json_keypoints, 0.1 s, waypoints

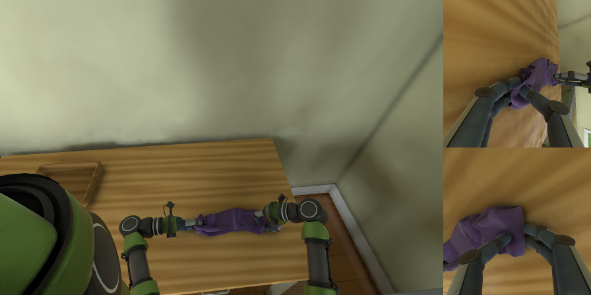R 479 -4 765, 1 27 -96, -2 -96 -27, 20, tips 0 -18 145, 12 18 146, -12 19 146. L 385 238 768, 54 -57 -62, 12 -67 73, 0, tips 0 10 145, 12 -3 147, -12 -3 146. Base. Head 21 47. Camera 106 29 1566, 64 24 -73, 36 -93 0
{"right": {"points": [477.7, -36.6, 880.6, 479.4, 15.1, 770.5, 478.7, -23.2, 759.7], "thumb": [0.0, -18.4, 145.5], "index": [11.5, 18.4, 146.1], "middle": [-11.5, 18.7, 145.9]}, "left": {"points": [320.1, 306.2, 841.7, 386.4, 231.1, 774.9, 384.0, 244.6, 760.3], "thumb": [0.0, 9.7, 145.0], "index": [11.5, -2.7, 147.0], "middle": [-11.5, -2.6, 145.8]}, "base": [0.0, 0.0, 0.000], "head": [0.364, 0.819]}

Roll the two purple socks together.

{"right": {"points": [478.0, -41.3, 873.0, 479.1, 15.8, 766.4, 478.6, -11.3, 755.9], "thumb": [0.0, -12.0, 145.5], "index": [11.5, 12.7, 146.7], "middle": [-11.5, 13.6, 146.5]}, "left": {"points": [320.4, 305.8, 842.1, 386.6, 231.0, 774.7, 384.1, 245.2, 759.7], "thumb": [0.0, -16.2, 130.0], "index": [11.5, 18.3, 135.0], "middle": [-11.5, 15.4, 135.8]}, "base": [0.5, 0.1, 0.000], "head": [0.364, 0.821]}
